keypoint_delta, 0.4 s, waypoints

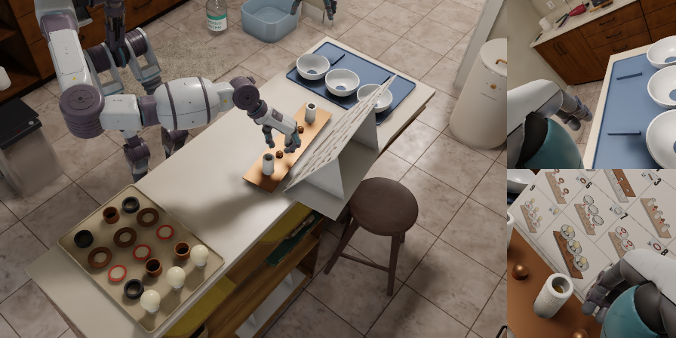R 86 1186 1065, 0 100 1, 98 1 -22, 31, tips 21 32 153, 34 84 154, 9 83 154. L 223 1072 1639, 0 100 -1, -99 0 14, 119, tips 22 14 152, 34 -130 153, 9 -130 155. Camera 1267, 0 78 63, 100 0 0

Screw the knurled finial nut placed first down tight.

R499532500494500484505500512t500501500i500500500m500500500 L500500500t500500500i499501500m500500500
